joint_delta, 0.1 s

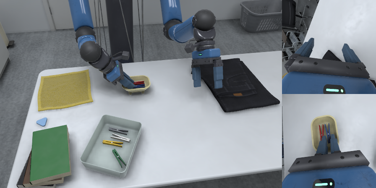R joints -8 26 91 40 -106 113, 562 -5 51, -1 62 -78, 100 2 0, 15. L joints 5 32 99 3 -94 108, 699 262 139, 60 1 -80, -74 -37 -56, 94. Torso joints 504. Camera 1281 -63 692, -71 10 -70, 14 99 0

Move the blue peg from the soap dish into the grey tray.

R500498496499505496500
